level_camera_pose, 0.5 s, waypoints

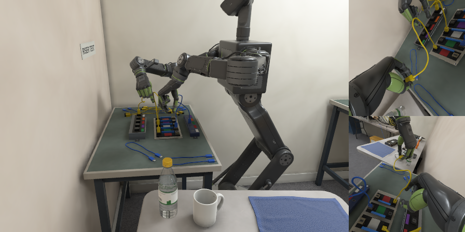R -117 351 1183, 35 93 -6, 4 -8 -100, 16, tips 15 25 124, 16 69 126, 7 44 74, -10 40 66, -21 40 59. L -21 342 987, 12 98 -15, 95 -16 -28, 12, tips 15 -32 125, 24 -59 125, 6 -59 125, -10 -43 56, -22 -42 51. Base. Camera 553, 0 35 94, 100 1 0
R471588546535593494504492400016t500500500i500500500m500500500r500500500l500500500 L495586497512598485595484472012t500500500i500500500m500500500r500500500l500500500 B500500500

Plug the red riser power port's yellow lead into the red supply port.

R467579543532577445496443418017t500499500 L483566510514598516599487493000t502486496i499507498m500507497r500501501l501500500
